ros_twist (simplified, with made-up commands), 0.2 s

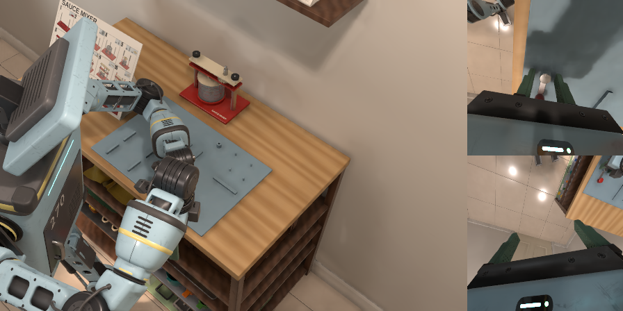R 418 -112 398, 0 1 -100, 0 100 1, 110. L 339 221 23, 0 0 -100, 53 85 0, 39. Base. Camera 582 -729 1450, -6 63 -77, 99 15 5

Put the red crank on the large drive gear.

right_twist: {linear: {x: 0.000, y: 0.000, z: 0.000}, angular: {x: 0.00, y: 0.00, z: 0.00}}
right_gripper: {position: 0.110}
left_twist: {linear: {x: 0.000, y: -0.002, z: -0.001}, angular: {x: 0.00, y: 0.00, z: 0.00}}
left_gripper: {position: 0.000}
cmd_vel: {linear: {x: 0.000, y: 0.000}, angular: {z: 0.00}}
